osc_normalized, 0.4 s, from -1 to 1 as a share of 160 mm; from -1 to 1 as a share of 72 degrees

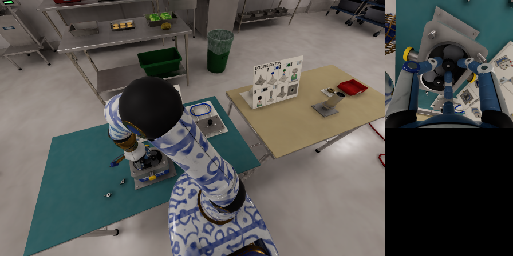R 351 264 152, 1 -1 -100, 100 -8 1, 32, tips 0 -23 146, 19 18 147, -20 11 146. Base. Head -20 54. Camera 9 126 808, 55 -20 -81, -34 -94 0

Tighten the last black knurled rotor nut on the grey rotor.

[0.003, 0.002, 0.000, 0.002, 0.001, 0.664, 0.57, 0.000, 0.000, 0.000, 0.000, 0.000, 0.000, 0.000, 0.000, 0.000, 0.001, 0.002, 0.000, 0.000, 0.000]
